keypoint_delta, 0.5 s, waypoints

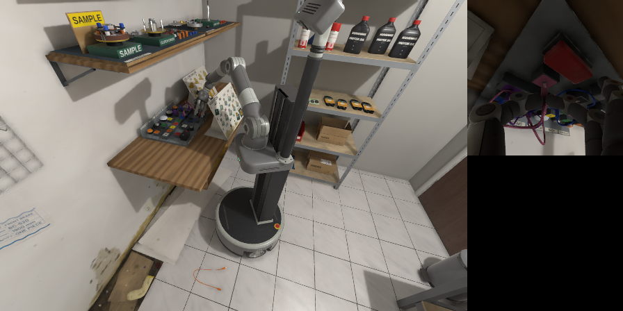R -282 756 1411, -50 84 -20, 42 4 -91, 3, tips 0 -16 159, 30 97 175, 0 11 162, -30 94 177. Base. Camera 1689, 3 67 75, 100 -5 0

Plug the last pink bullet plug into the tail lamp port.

R500504500502501495499500504t500511493i500498501m500483489r500501500
